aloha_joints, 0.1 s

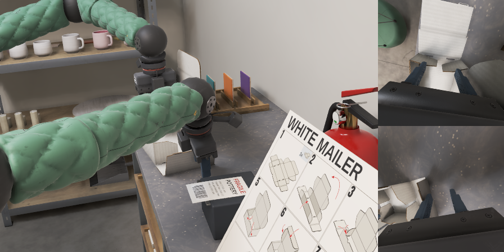R joints 96 56 -98 103 103 -64 39, 801 -250 836, 11 39 -91, 11 -92 -38, 44. L joints 104 33 -103 105 -81 82 -14, 743 52 873, 1 1 -100, 100 9 1, 70. Torso joints 494. Base. Camera 601 -1273 1331, 16 92 -36, 98 -19 -7
[1.814, 0.577, -1.792, 1.841, -1.415, 1.432, -0.251, 0.64, 1.668, 0.977, -1.716, 1.806, 1.806, -1.116, 0.684, 0.40, 0.494, 0.000, 0.000, 0.000]

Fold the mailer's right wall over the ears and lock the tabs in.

[1.807, 0.577, -1.795, 1.840, -1.416, 1.427, -0.254, 0.64, 1.645, 1.014, -1.681, 1.869, 1.767, -0.974, 0.749, 0.40, 0.493, 0.000, 0.000, 0.000]
